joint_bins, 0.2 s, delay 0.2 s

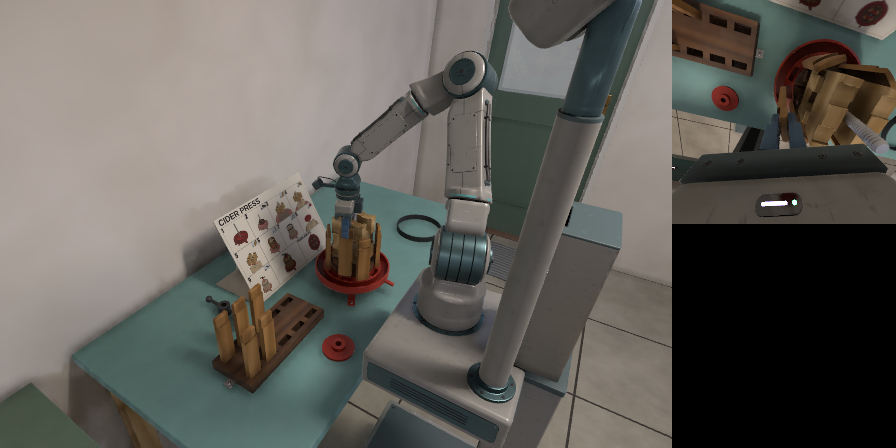R joints 73 32 65 129 -42 45 1, 413 -123 251, 0 1 -100, 34 -94 -1, 11. Torso joints 596. Base. Camera -82 738 894, 45 -72 -53, -85 -53 1

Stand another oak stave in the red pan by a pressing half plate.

123 131 121 129 122 124 132 0 128 128 128 128
